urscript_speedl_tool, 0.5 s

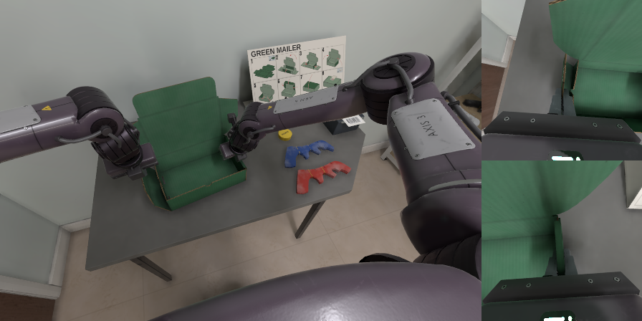R -34 619 503, -22 87 43, 90 1 44, 9. L -286 515 349, -18 95 28, 89 4 45, 2. Base. Head -17 53. Camera 650, 0 80 61, 100 0 0

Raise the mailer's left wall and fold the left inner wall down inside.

speedl(in_tool([0.000, 0.001, 0.000, 0.00, 0.00, 0.00]), a=5) # right
rq_move(255) # right
speedl(in_tool([0.005, 0.073, -0.019, 0.11, 0.00, 0.04]), a=5) # left
rq_move(255) # left
set_base([0.000, 0.000, 0.002])
set_head([0.00, 0.00])
